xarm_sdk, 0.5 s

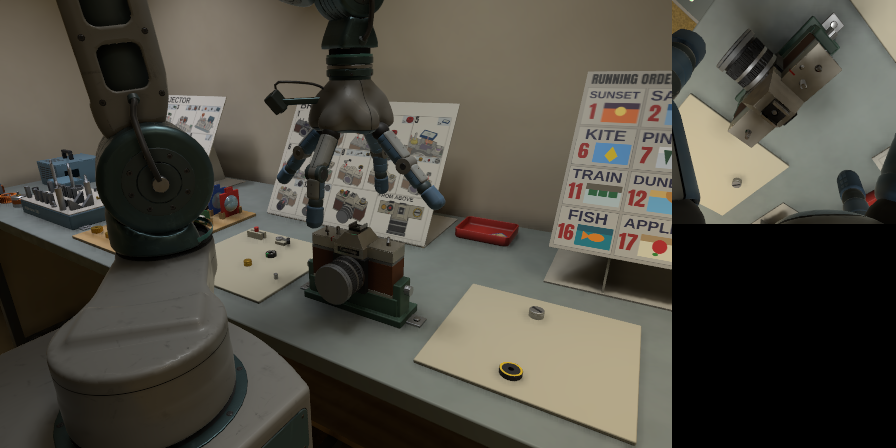R 392 15 172, 0 0 -100, 100 2 0, 152, tips 0 -85 158, 124 0 138, 0 86 158, -124 0 139. Base. Camera -90 -313 350, 75 56 -35, 59 -81 -3
arm.set_servo_cartesian([392.1, 15.1, 171.5, 179.9, 0.1, 91.3])
arm.set_gripper_position(807)
arm.move_thumb(0.0, -85.5, 157.9)
arm.move_index(123.9, 0.0, 138.0)
arm.move_middle(0.0, 85.8, 158.1)
arm.move_ring(-123.6, 0.0, 138.5)
base.move(0.0, 0.0, 0.0)

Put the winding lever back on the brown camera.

arm.set_servo_cartesian([424.6, 97.6, 162.0, 179.9, -0.1, 83.3])
arm.set_gripper_position(605)
arm.move_thumb(0.0, -64.4, 157.8)
arm.move_index(124.2, 0.0, 137.7)
arm.move_middle(0.0, 66.1, 158.0)
arm.move_ring(-123.7, 0.0, 138.0)
base.move(-0.1, 0.0, 0.0)
